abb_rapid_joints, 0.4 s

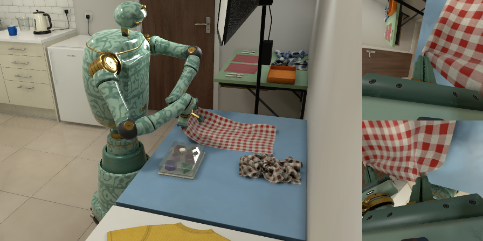R joints 44 32 -46 106 115 -109 85, 400 -78 859, -25 52 -81, 0 -84 -54, 2. L joints 98 -7 -131 99 140 -146 157, 397 139 868, 29 83 -48, 0 -50 -87, 1. Torso joints 302. Base. Camera 888 -1595 1638, -28 86 -43, 95 30 -2
T_ROB_R: MoveAbsJ [44.3,31.7,-46.1,105.6,115.2,-109.2,84.9], vmax, fine, tool0;
T_ROB_R: g_MoveTo 2.3;
T_ROB_L: MoveAbsJ [97.6,-6.9,-130.7,98.6,139.5,-145.5,157.5], vmax, fine, tool0;
T_ROB_L: g_MoveTo 1.4;
Set_torso [301.5];
Set_base [0.0,0.0,0.0];

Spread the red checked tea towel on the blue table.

T_ROB_R: MoveAbsJ [41.7,31.9,-45.0,106.4,114.8,-109.9,84.1], vmax, fine, tool0;
T_ROB_R: g_MoveTo 2.7;
T_ROB_L: MoveAbsJ [91.9,-6.1,-130.1,92.7,139.0,-146.3,156.7], vmax, fine, tool0;
T_ROB_L: g_MoveTo 0.0;
